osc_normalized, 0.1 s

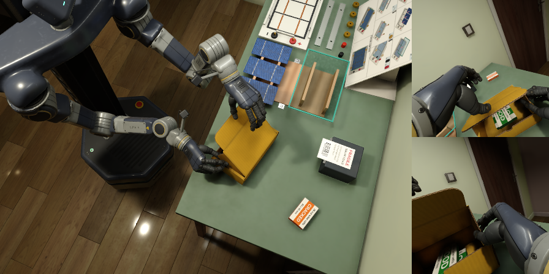R 618 57 886, 79 51 -34, 62 -67 42, 7, tips 15 34 125, 21 58 128, 5 52 123, -13 48 122, -28 49 109. L 606 164 1021, 37 -20 -91, -92 5 -39, 62, tips 15 -8 125, 21 -85 125, 4 -85 125, -12 -85 122, -27 -88 109. Base. Camera 804 -241 1967, -25 28 -93, 76 65 -1

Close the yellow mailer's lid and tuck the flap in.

[0.000, 0.000, 0.000, 0.000, 0.000, 0.000, 1.00, 0.000, 0.000, 0.000, 0.000, 0.000, 0.000, 0.000, 0.000, 0.000, 0.000, 0.000, 0.000, 0.000, 0.000, 0.000, -0.028, -0.002, -0.040, 0.000, 0.000, 0.000, -0.23, 0.000, -0.025, 0.000, 0.000, 0.014, 0.000, 0.000, 0.007, 0.000, 0.000, 0.000, 0.000, 0.000, 0.000, 0.000, 0.000, 0.000, 0.000]
